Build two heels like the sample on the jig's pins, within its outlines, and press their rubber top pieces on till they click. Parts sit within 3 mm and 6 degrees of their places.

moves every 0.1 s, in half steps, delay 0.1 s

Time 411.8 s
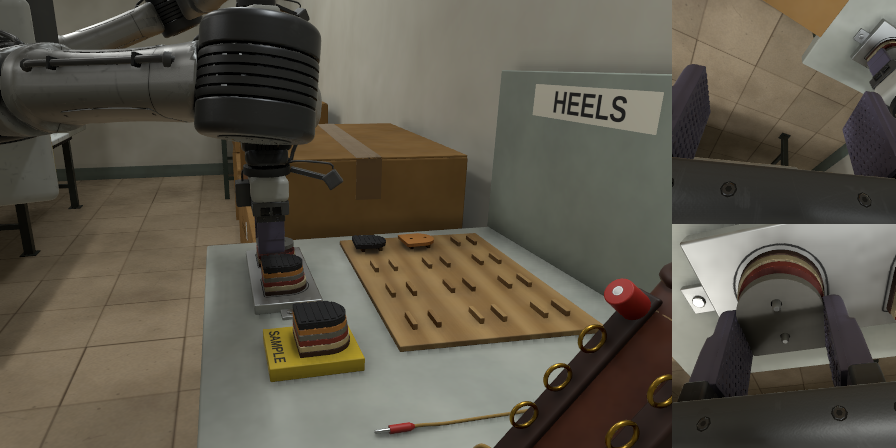C518 R472569439500600500521500402050e481505360 L462506498500600500551500414094e408472558

hold
R500500500
hold
R500500500500502500511
hold
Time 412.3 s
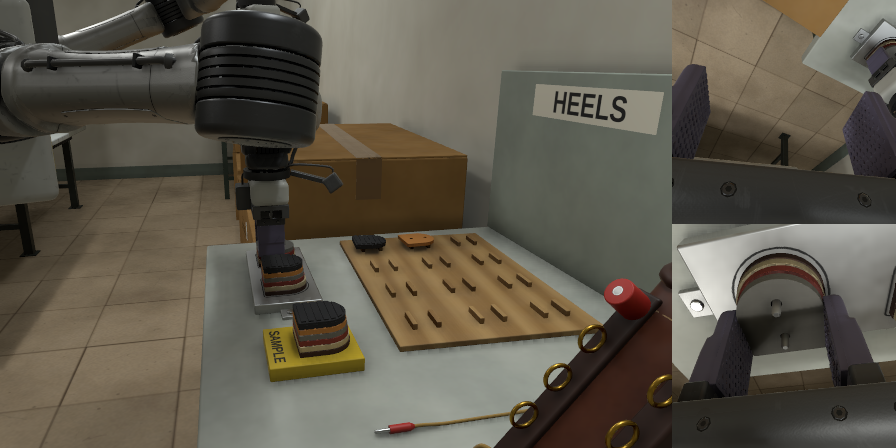C518 R472570439500600500521500402050e481505360 L462506498500600500551500414094e408472558

R500500500500500500500
hold
R500500500
R511480504
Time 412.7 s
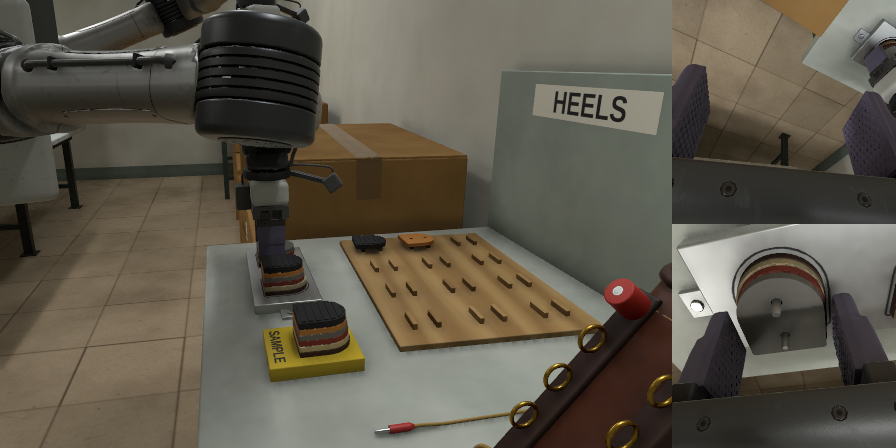C518 R472570439500600500520500402061e481505360 L462506498500600500551500414094e408472558

R527454510
R557448522
R583460532
R600478538e517482536
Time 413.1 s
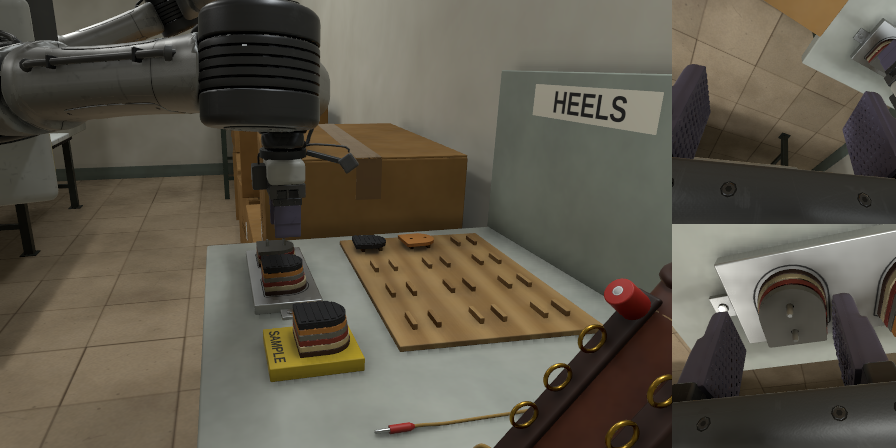C518 R480562442500600500520500402061e481502361 L462506498500600500551500414094e408472558

R604494540e521488547
R604504540e522496552
R604510539e522504558
R604516538e522506562
